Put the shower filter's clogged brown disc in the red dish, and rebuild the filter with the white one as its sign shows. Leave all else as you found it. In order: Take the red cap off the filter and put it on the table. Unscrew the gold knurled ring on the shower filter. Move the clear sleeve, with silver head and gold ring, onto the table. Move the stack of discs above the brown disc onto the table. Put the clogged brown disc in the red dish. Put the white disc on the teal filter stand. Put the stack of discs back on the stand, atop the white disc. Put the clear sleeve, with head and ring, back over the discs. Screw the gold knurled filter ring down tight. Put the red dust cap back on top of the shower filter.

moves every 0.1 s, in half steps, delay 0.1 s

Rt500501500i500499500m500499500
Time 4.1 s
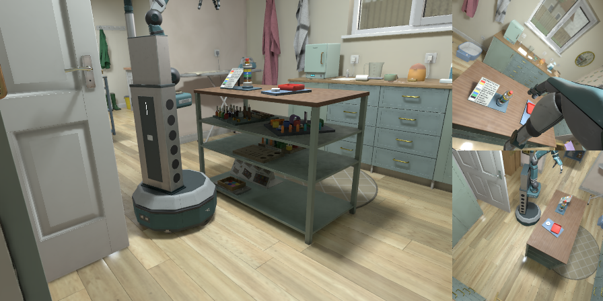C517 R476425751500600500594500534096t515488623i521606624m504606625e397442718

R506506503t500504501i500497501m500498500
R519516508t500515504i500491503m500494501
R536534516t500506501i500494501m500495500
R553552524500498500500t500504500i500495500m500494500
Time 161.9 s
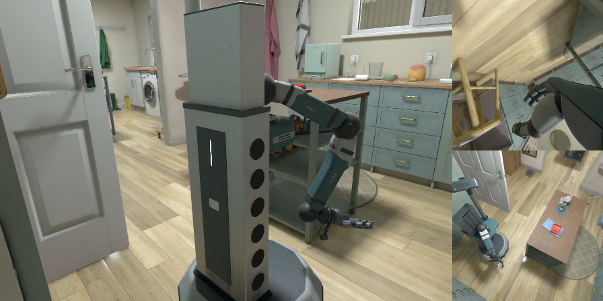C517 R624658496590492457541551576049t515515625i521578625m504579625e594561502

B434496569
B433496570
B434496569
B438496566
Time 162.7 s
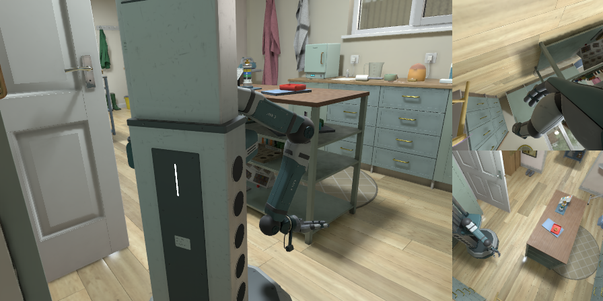C517 R583658497599492493510551585049t515515625i521578625m504579625e554561492

R502502500 B487499511
hold
R502500500
hold
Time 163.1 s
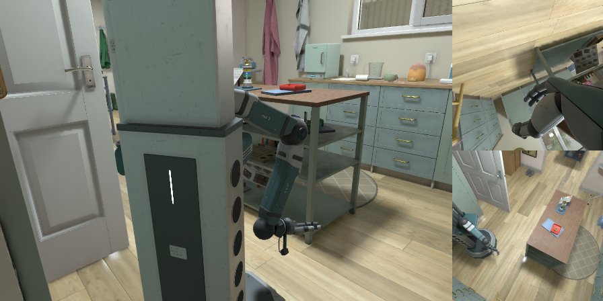C517 R579658495600492496508551586049t515515625i521578625m504579625e551561490

hold
hold
B500500500
Rt500496500i499506501m500493497
Rt500487501i497515501m501476484
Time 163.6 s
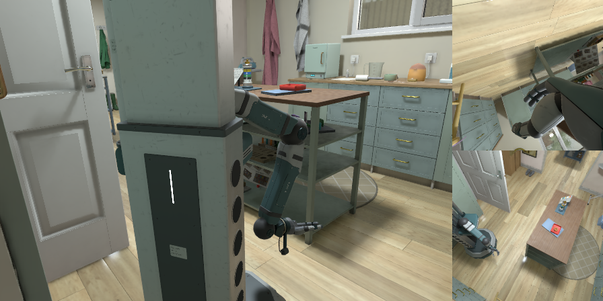C517 R579658495600492496508551586049t515515625i521578625m504579625e552561490

Rt500478500i495521500m501466464
Rt500477498i495521497m502474457
Ri497513497m501488466
Rm501499485
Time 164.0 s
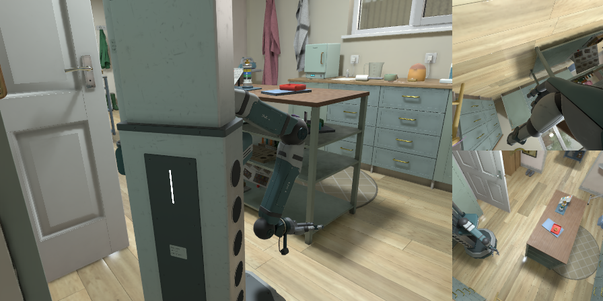C517 R579658495600492496508551586066t515493624i516602625m506545585e552561490

Rm500499494
Rm500499497
hold
Rm500500499
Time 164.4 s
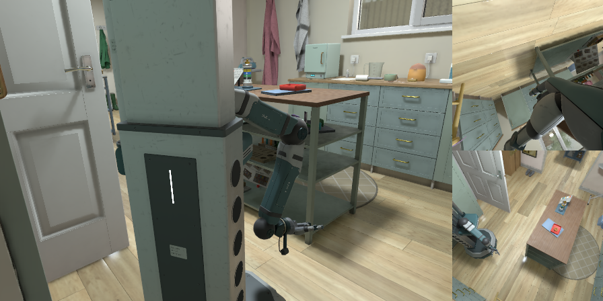C517 R579658495600492496508551586071t515488623i516605624m506544575e552561490

hold
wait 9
B502500501
B507500506
B516500514
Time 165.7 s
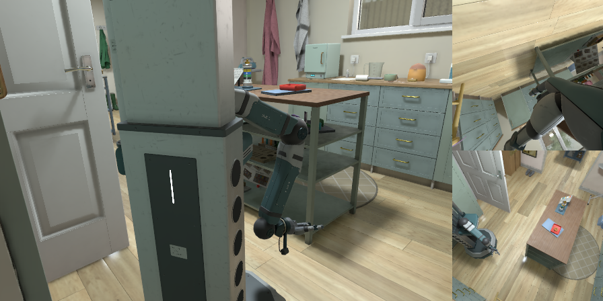C517 R580658497600492496508551586071t515488623i516605624m506544574e552561491

B525501523
B533501532
R500500502 B540502538
B547502543
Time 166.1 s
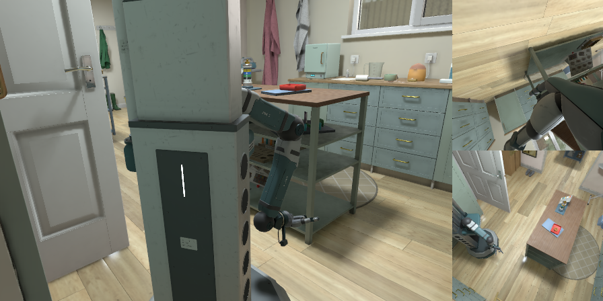C517 R579658513600492502502551586071t515488623i516605624m506544574e552561503

B554503548
B559503552
B564503556
B568504559
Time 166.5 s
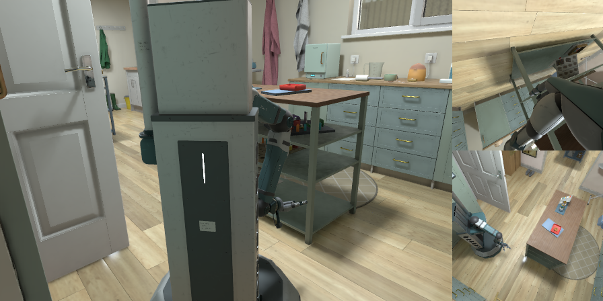C517 R574658554598492519488551585071t515488623i516605624m506544574e548561542

R498500500 B571504563
R498500500 B574505565
B575505565
B574505564
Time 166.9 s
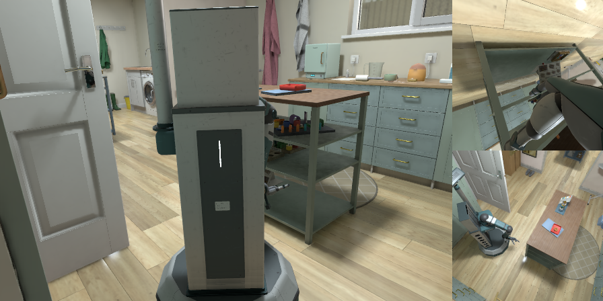C517 R559658599592492537472551581071t515488623i516605624m506544574e536561583

B573505562
B570504561
B567504558
B564504555
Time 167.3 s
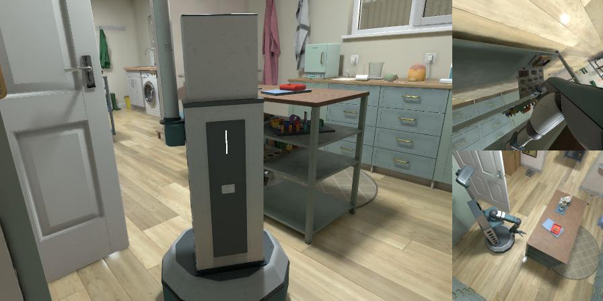C517 R540658634585492551459551576071t515488623i516605624m506544574e522561611

B559503552
B553503545
B547502540
B540502534
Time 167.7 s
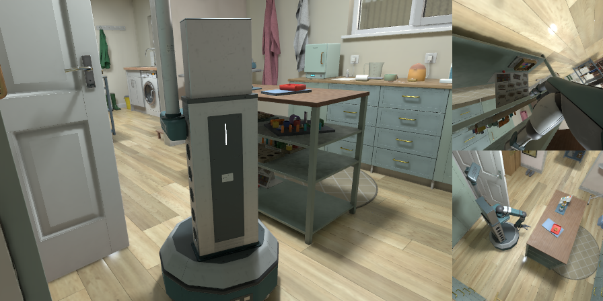C517 R518658664577492564448551569071t515488623i516605624m506544574e503561639

B532502527
B523501520
R502498500 B515501511
hold
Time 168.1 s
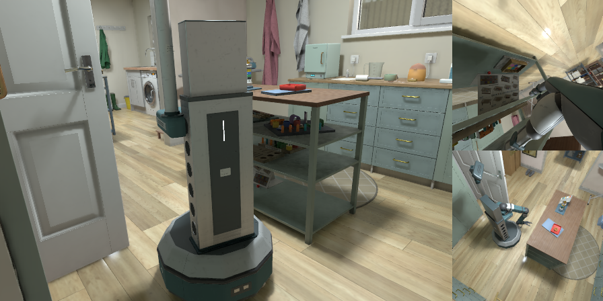C517 R505658678572492569444551565071t515488623i516605624m506544574e490561655

hold
R500500498
hold
hold
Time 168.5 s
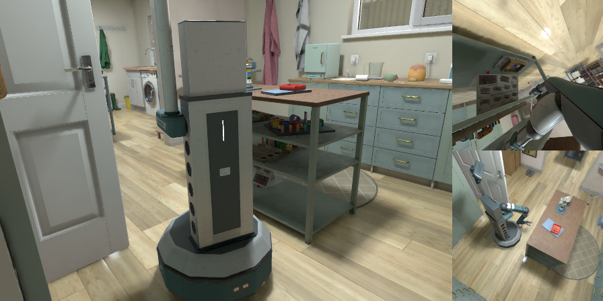C517 R505658679572492569444551565071t515488623i516605624m506544574e489561655

hold
hold
hold
hold
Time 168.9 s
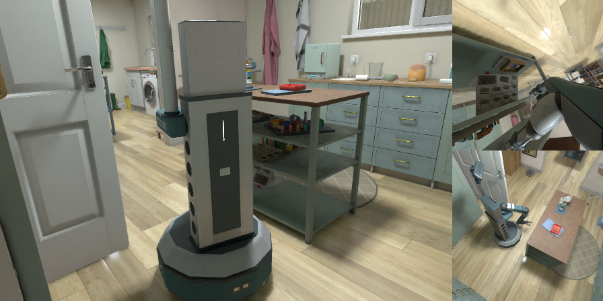C517 R504658679572492569443551565071t515488623i516605624m506544574e489561655

B500500500
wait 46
B501500501
B506500510
B515500526
B525501544
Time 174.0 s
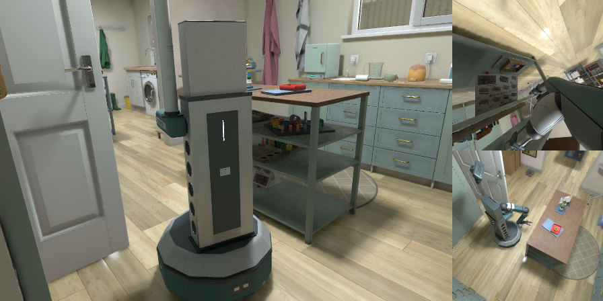C517 R502658681570492571442551564071t515488623i516605624m506544574e485561658

R498500500 B532502556
R498500500 B535502562
B534502559
B529501551
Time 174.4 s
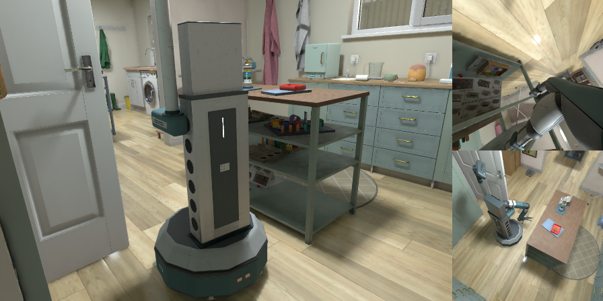C517 R479658693559492580433551554071t515488623i516605624m506544574e468561667

B522501538
B512500521
B509500507
R502500500 B517500500
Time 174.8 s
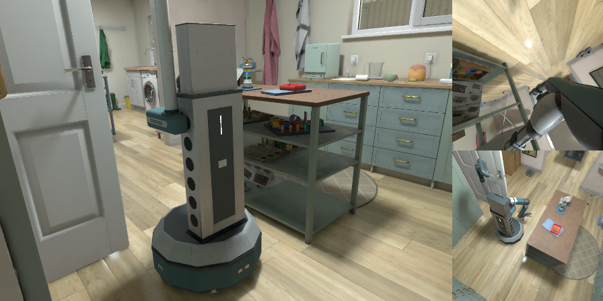C517 R460658701550492586428551546071t515488623i516605624m506544574e452561674

B532500500
B547500499
B555500499
B558500499
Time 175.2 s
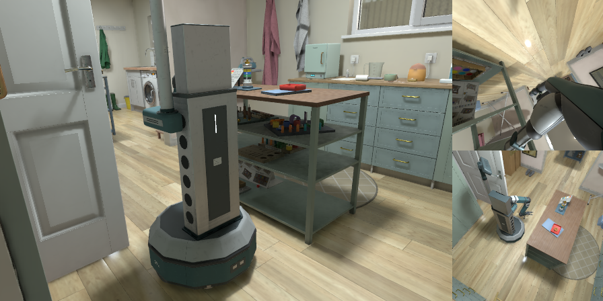C517 R451658712550492586428551547071t515488623i516605624m506544574e441561688

B554500499
B545500499
B532500499
B516500499
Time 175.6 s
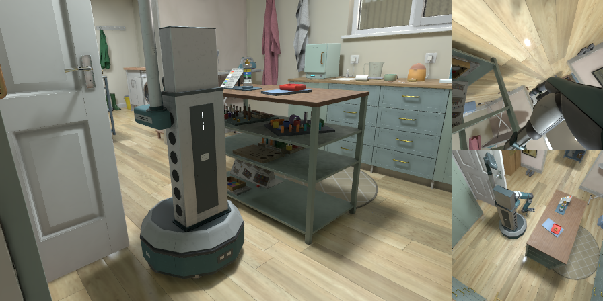C517 R438658727550492586428551547071t515488623i516605624m506544574e430561700

hold
hold
hold
hold
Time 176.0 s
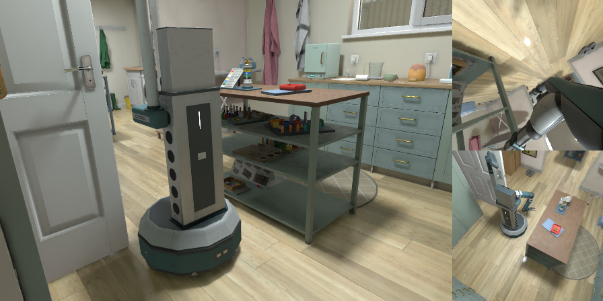C517 R437658730551492586428551547071t515488623i516605624m506544574e428561703

hold
hold
hold
hold
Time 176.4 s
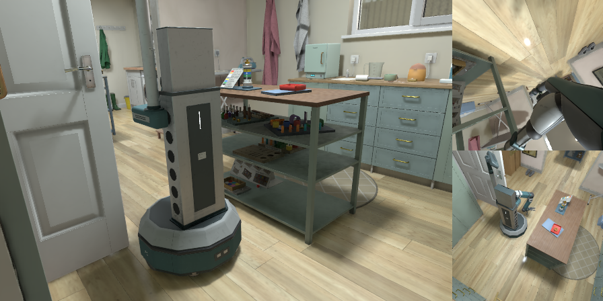C517 R436658730550492586428551547071t515488623i516605624m506544574e428561703

hold
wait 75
R506498501499504506500t500510502i499490502
R512496503499506512500t500517502i499482502
R519492504498510520500i500483501
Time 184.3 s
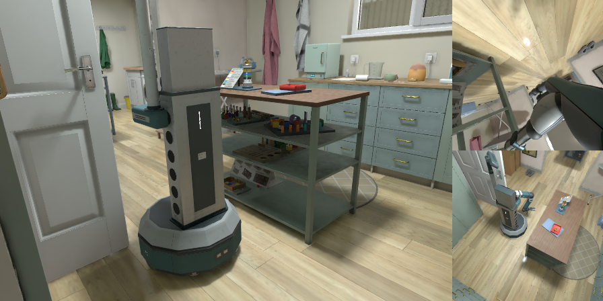C517 R437658730552494585427549548065t515492624i515600625m506544574e428561703

R525490505499514528500t500511500i500488500
R529486507500518532500t500509500i500489500
R529486509500518534500t500510499i500487500
R531486506500518534500t500511500i500488500
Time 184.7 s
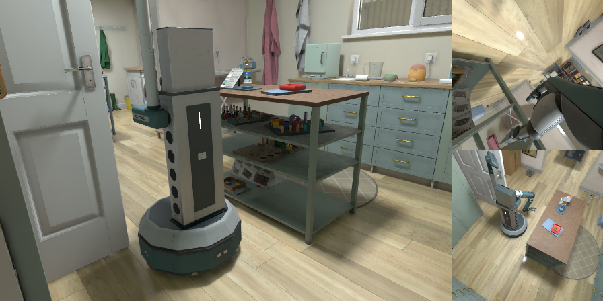C517 R443656731561508579424532556037t515510625i515580625m506544574e433555706

R531486504500518534500t500510500i500495500
R531484504500518534500t500510500i500495500
R529484505502518534500t500501500i500495500
R530484502502520534500t501510498i502484497m500500498
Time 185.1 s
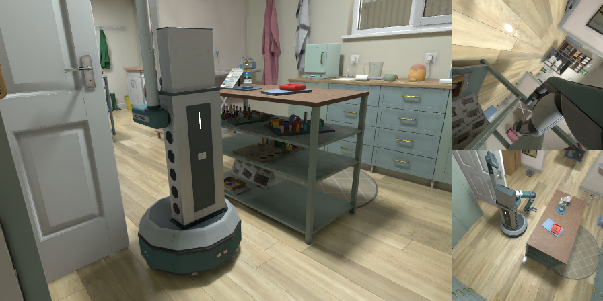C517 R449654732567522571426516565023t515520625i515573625m506544574e437551707

R528484501502520536500t501503499i501496499m500500499
R529482503504520536500t501516497i501487497m500500498
R528482501504520534500t500499501i499507502m500500501
R528482501504518532500
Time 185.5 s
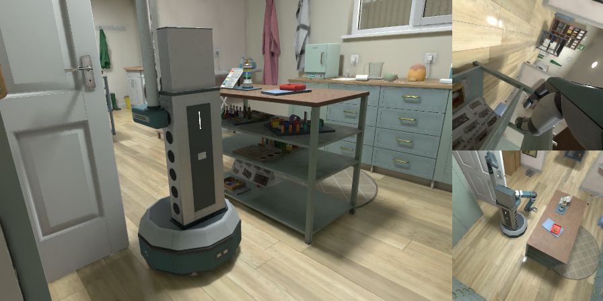C517 R455651732568540561435494576007t516530623i516561624m506544573e444544708

R528482499506520534500
R528482499506520534500
R528480497506520534500
R526480499506520534500
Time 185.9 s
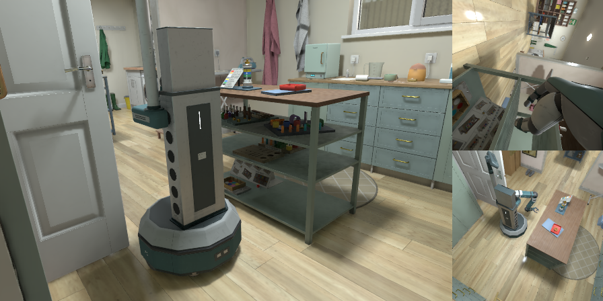C517 R460648732566553554448479583018t515524625i516570626m506544574e448540708

R526480497508520533500
R526478497508520531500
R528478495508520531500
R526478495508520531500
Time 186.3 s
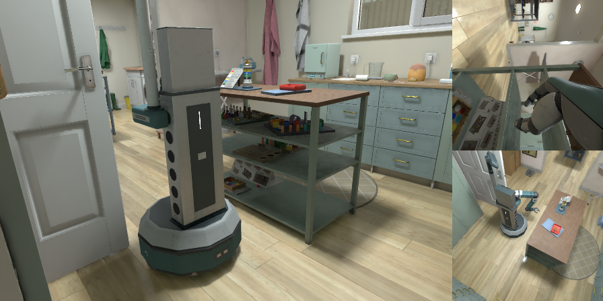C517 R465644731559565548467465588018t515524625i516570626m506544574e454534707

R525478493510520533500
R525476493510520533500
R527474493510520531500
R525476493512520531500
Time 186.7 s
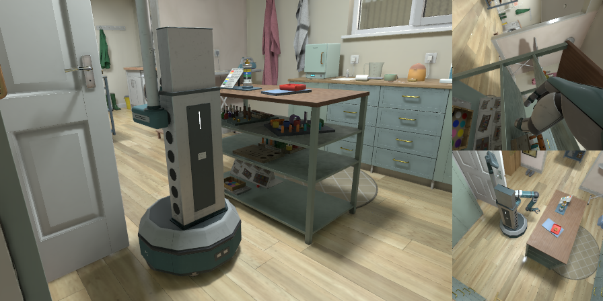C517 R470640730549575545490454588018t515524625i516570626m506544574e459528706

R525476493512520531500
R525474491512520531500
R525472491512520531500
R525474491514520531500
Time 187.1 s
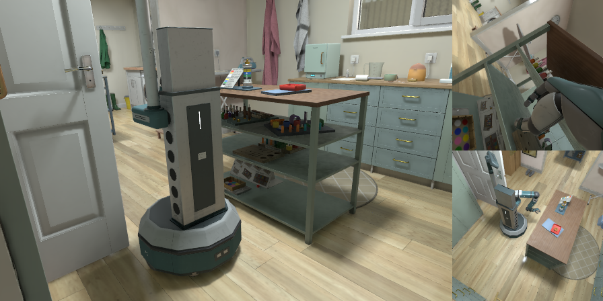C517 R475634728536582545517447583018t515524625i516570626m506544574e466520703

R525474489514522531500
R525472489514522531500
R525472489513520529500
R525472487513520529500
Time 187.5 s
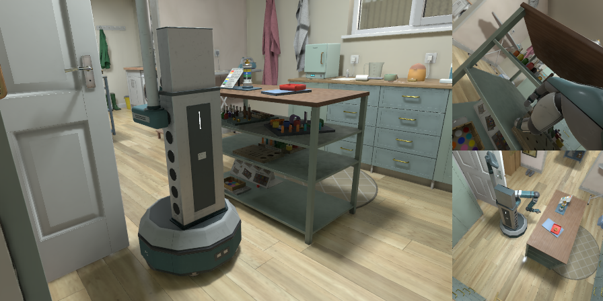C517 R479628726524584549541446573018t515524625i516570626m506544574e470515700

R526472485513522529500
R526472485515522528500
R524472485517522528500
R524470485517522528500
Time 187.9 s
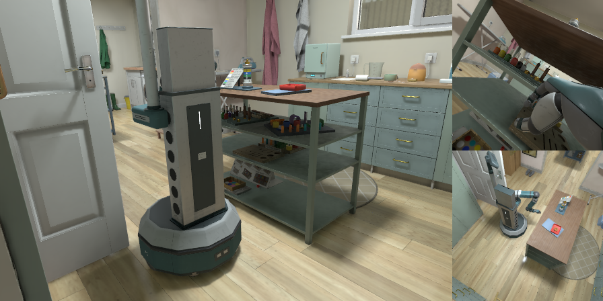C517 R484622723515582555562449559018t515524625i516570626m506544574e475509697

R526470485515522528500
R524470483515522528500
R524470483517522528500
R524470481519522526500
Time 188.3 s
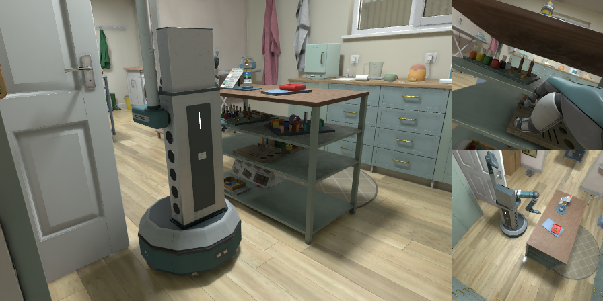C517 R489616720507578563580459543018t515524625i516570626m506544574e478503693

R526470481519522526500
R524470479519522526500
R524470479519522526500
R523470477519522526500
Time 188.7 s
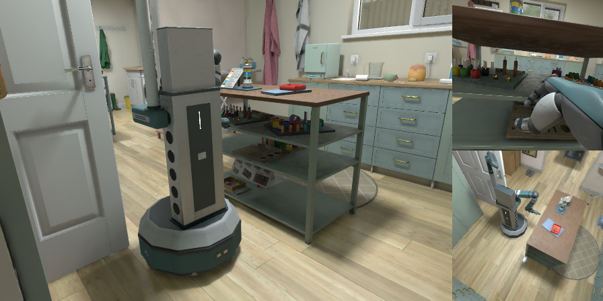C517 R493610717504570571591469526018t515524625i516570626m506544574e481499689

R525470477519522526500
R523472475519522526500
R523470475521522524500
R521472475521522522500
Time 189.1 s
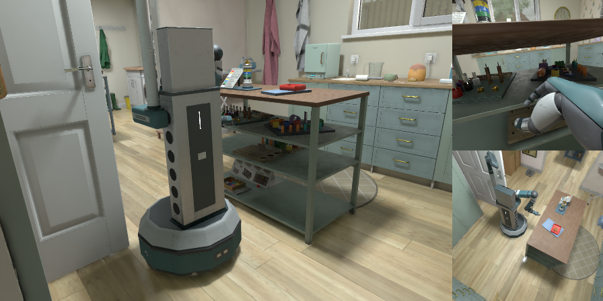C517 R498603713503561579599485508018t515524625i516570626m506544574e483494684

R521474475518520520500
R516480480514516516500
R511486487509512511500
R505494493505506505500
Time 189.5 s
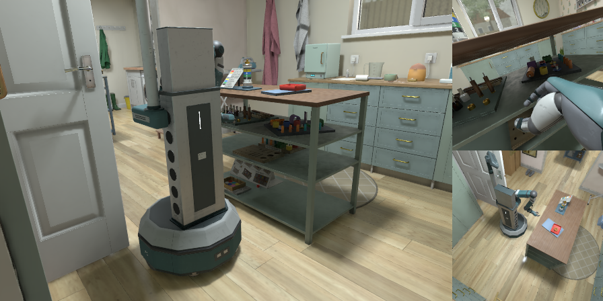C517 R502598708507551586600499493018t515524625i516570626m506544574e485489680

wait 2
R500500500500500500500
hold
R500502500
R500508500e500508500
R500516500e500516500
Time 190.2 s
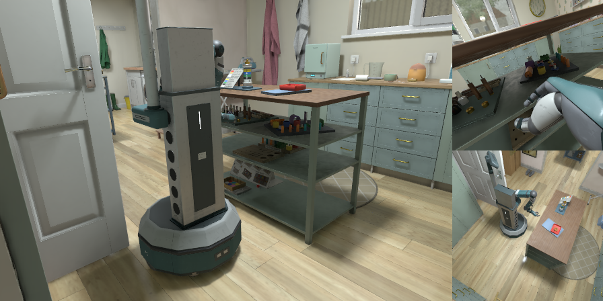C517 R502598708507550586600500492018t515524625i516570626m506544574e486489679

R500524500e500524498
R500530500e500530498
R500538500e500536498
R500542500e500542500
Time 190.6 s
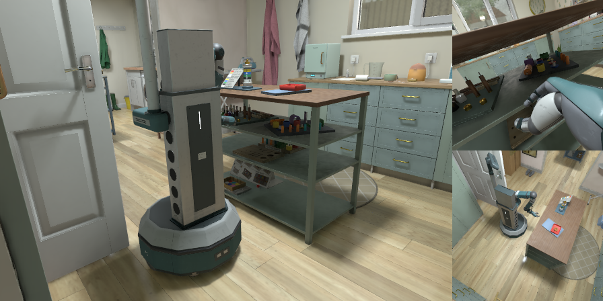C517 R502603708507550586600500492018t515524625i516570626m506544574e486494679

R500548500e502550502
R500554500e504556504
R500552500e502554502
R500548500e500548500
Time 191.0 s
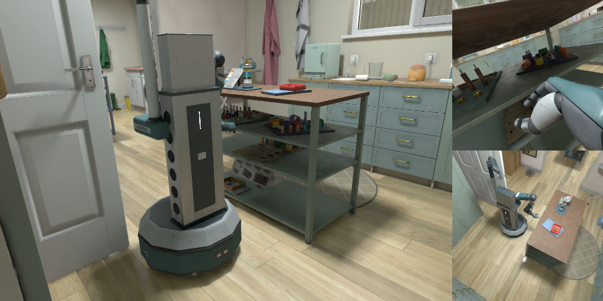C517 R502614708507550586600500492018t515524625i516570626m506544574e486507680

R500544500e500546500
R500544500e502544500
R500540500e500540500
R500540500e500542500
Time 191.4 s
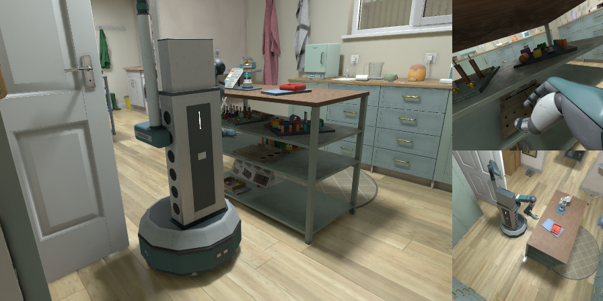C517 R502624708507550586600500492018t515524625i516570626m506544574e486516680

R500540500e500540500
R500540500e500540500
R500540500e500538498
R500542500e500542498
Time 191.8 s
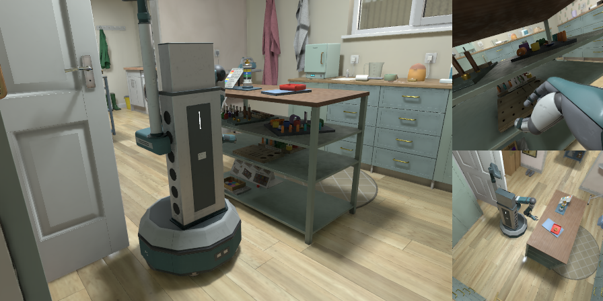C517 R502632708507550586600500492018t515524625i516570626m506544574e486524680

R500542500e500542498
R500540500e500540498
R500544500e500544500
R500546500e500546500
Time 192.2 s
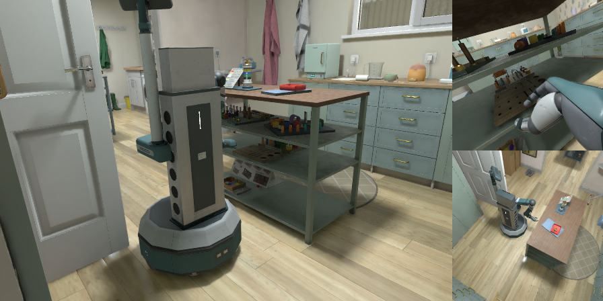C517 R502641708507550586600500492018t515524625i516570626m506544574e486533680

R500546500e502546500
R500544500e500544500
R500546500e502546500
R500544500e500544500
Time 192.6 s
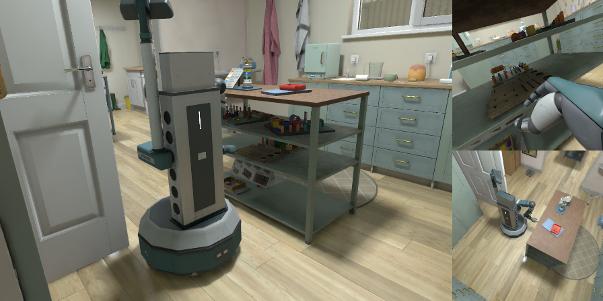C517 R502651708507550586600500492018t515524625i516570626m506544574e486543680

R500540500e500540498
R500542498e500542500
R500542498e500544500
R500542500e500542500
